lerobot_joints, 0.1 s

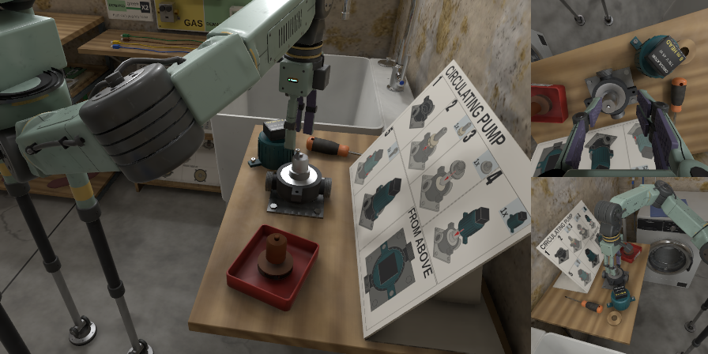R joints 22 114 -75 104 -63 98 -93, 590 264 134, 0 0 -100, 0 100 0, 56. Torso joints 602. Base. Camera 790 -364 511, -31 74 -60, 92 40 2
{"j1.pos": 21.7, "j2.pos": 113.9, "j3.pos": -74.9, "j4.pos": 103.8, "j5.pos": -63.0, "j6.pos": 97.8, "j7.pos": -92.7, "grip.pos": 46, "t1.pos": 602.2, "forward.pos": 0.0, "left.pos": 0.0, "turn_left.pos": 0.0}

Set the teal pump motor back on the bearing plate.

{"j1.pos": 16.7, "j2.pos": 113.7, "j3.pos": -74.8, "j4.pos": 104.7, "j5.pos": -63.1, "j6.pos": 97.4, "j7.pos": -69.3, "grip.pos": 57, "t1.pos": 602.8, "forward.pos": 0.0, "left.pos": -0.1, "turn_left.pos": 0.0}
